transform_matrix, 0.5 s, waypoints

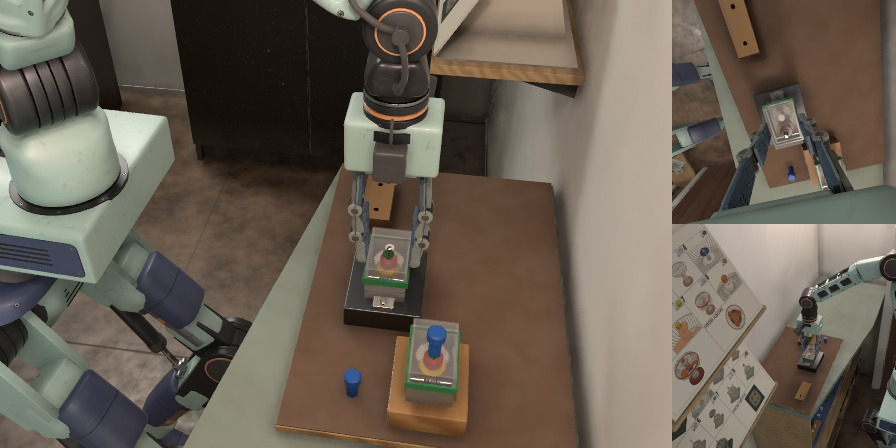R 455 -51 99, 1 0 -100, 100 4 1, 47. Camera 520 -656 669, -15 73 -66, 98 21 0
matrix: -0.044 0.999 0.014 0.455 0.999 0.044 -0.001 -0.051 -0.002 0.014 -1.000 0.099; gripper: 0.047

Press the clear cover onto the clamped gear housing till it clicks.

matrix: -0.045 0.999 0.010 0.455 0.999 0.045 0.003 -0.051 0.002 0.010 -1.000 0.095; gripper: 0.036
